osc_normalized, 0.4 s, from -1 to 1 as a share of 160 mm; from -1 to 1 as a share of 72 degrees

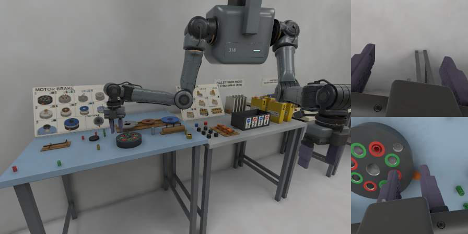R 74 -665 911, 0 0 -100, -5 -100 0, 30. L 533 25 944, 0 0 -100, 0 -100 0, 94. Base. Camera 906 -497 1238, -94 16 -31, 17 99 0

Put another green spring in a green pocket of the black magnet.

[-0.371, -0.354, -0.039, 0.004, -0.002, -0.094, 0.28, 0.000, 0.000, 0.000, 0.000, 0.000, 0.000, -1.00, 0.000, 0.000, 0.000]
